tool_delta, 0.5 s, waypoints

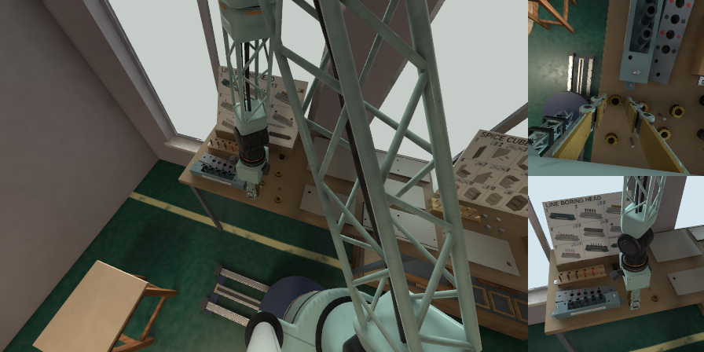R -39 746 409, 0 100 0, 32 0 95, 44. Base. Camera 781, 0 84 55, 100 0 0

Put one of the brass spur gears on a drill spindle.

R499499506500500500460 B500500500
